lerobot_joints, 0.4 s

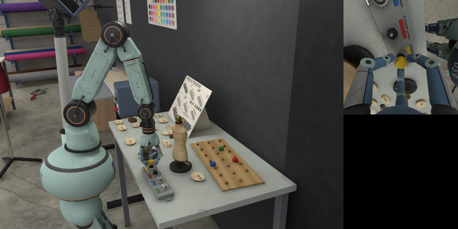R joints 24 21 144 7 12 -163, 266 -120 61, 0 0 -100, -67 74 0, 31, tips 0 -24 147, 20 12 146, -21 12 146. Torso joints 321. Base. Camera -75 -1384 782, 32 88 -35, 93 -35 -5
{"j1.pos": 23.7, "j2.pos": 21.3, "j3.pos": 143.7, "j4.pos": 6.8, "j5.pos": 11.8, "j6.pos": -162.7, "grip.pos": 22, "thumb_x.pos": 0.0, "thumb_y.pos": -23.9, "thumb_z.pos": 146.7, "index_x.pos": 20.1, "index_y.pos": 11.7, "index_z.pos": 146.2, "middle_x.pos": -20.7, "middle_y.pos": 12.1, "middle_z.pos": 146.2, "t1.pos": 321.5, "forward.pos": 0.0, "left.pos": 0.0, "turn_left.pos": 0.0}

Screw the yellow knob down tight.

{"j1.pos": 23.7, "j2.pos": 21.3, "j3.pos": 143.7, "j4.pos": 6.9, "j5.pos": 11.8, "j6.pos": -161.1, "grip.pos": 16, "thumb_x.pos": 0.0, "thumb_y.pos": -18.9, "thumb_z.pos": 146.7, "index_x.pos": 16.1, "index_y.pos": 9.7, "index_z.pos": 146.2, "middle_x.pos": -17.7, "middle_y.pos": 10.1, "middle_z.pos": 146.1, "t1.pos": 321.5, "forward.pos": 0.1, "left.pos": 0.0, "turn_left.pos": 0.0}
